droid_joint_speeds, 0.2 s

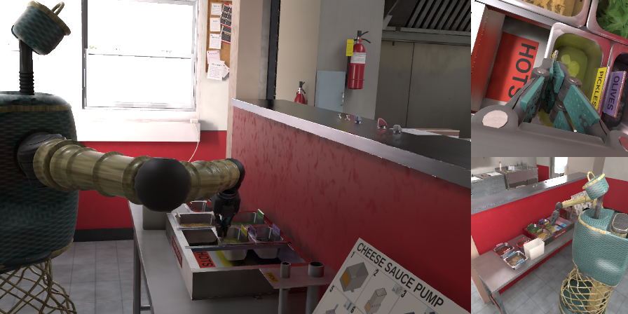R joints 110 77 64 127 103 57 -31, 587 -286 112, 14 45 -88, 97 -26 2, 4. Torso joints 578. Camera -185 -1732 630, 48 86 -17, 87 -48 4

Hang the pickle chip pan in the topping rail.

[-0.01, -0.01, -0.01, 0.00, 0.01, 0.00, 0.00, 0.83, 0.000]
